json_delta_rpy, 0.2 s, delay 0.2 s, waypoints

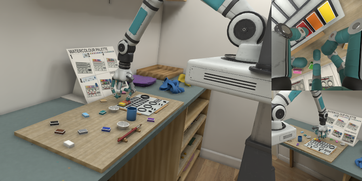R 604 38 51, 5 1 -100, 97 22 5, 35, tips 0 -40 147, 26 -8 108, 10 15 146, -11 15 146, -26 -8 109. Base. Camera -186 875 406, 62 -74 -27, -75 -65 9

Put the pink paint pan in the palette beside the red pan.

{"arm": {"position": {"x": 39.2, "y": -41.9, "z": 30.8}, "rotation": {"roll": -0.7, "pitch": 0.1, "yaw": 16.8}, "grip": 0.24, "thumb": {"thumb_x": 0.0, "thumb_y": -1.8, "thumb_z": 0.3}, "index": {"index_x": -0.4, "index_y": 0.4, "index_z": 0.1}, "middle": {"middle_x": 0.6, "middle_y": 0.6, "middle_z": 0.8}, "ring": {"ring_x": -0.5, "ring_y": 0.6, "ring_z": -0.2}, "little": {"little_x": -0.1, "little_y": 0.0, "little_z": -0.1}}, "base": {"forward": 0.1, "left": -0.4, "turn_left": 0.0}}
